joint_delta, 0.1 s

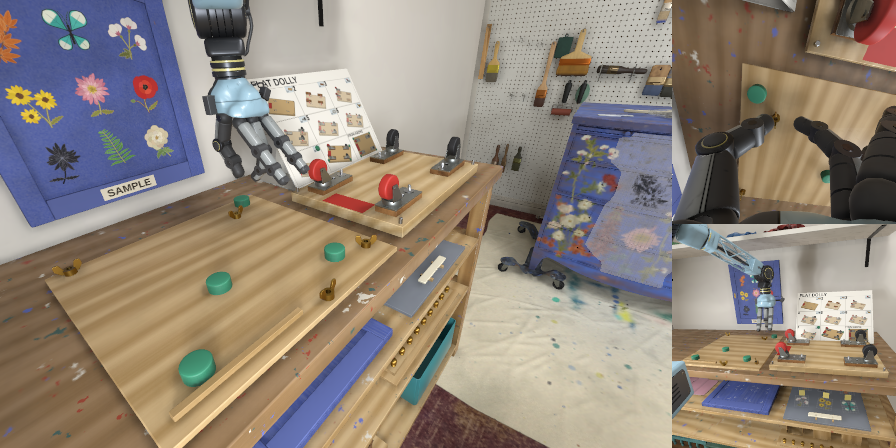R joints -13 57 -47 80 46 63 140, 823 -167 109, 0 0 -100, -100 5 0, 26, tips 0 -26 176, 30 125 157, 0 24 178, -30 122 159. Torso joints 497. Base. Camera 357 304 321, 42 -77 -48, -89 -46 -4

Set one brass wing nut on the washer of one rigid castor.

R485513506497508489525501t500500500i500500500m500500500r500503497
